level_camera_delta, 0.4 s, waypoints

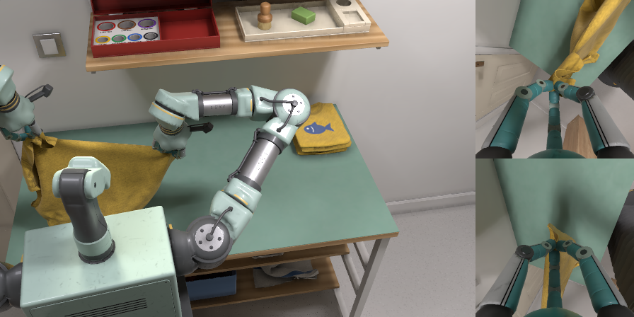R -163 909 956, -7 92 39, -36 34 -87, 1, tips 0 -6 147, 4 7 147, -10 5 141. L -513 811 908, -6 93 35, 93 18 -32, 1, tips 0 6 147, 7 -6 147, -8 -6 147. Base. Camera 1993, 1 70 71, 100 -1 0

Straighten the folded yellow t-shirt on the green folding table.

R530425447502500500523t500526482i469478471m517491489 L524423441505500501533t500473481i469519472m531519473
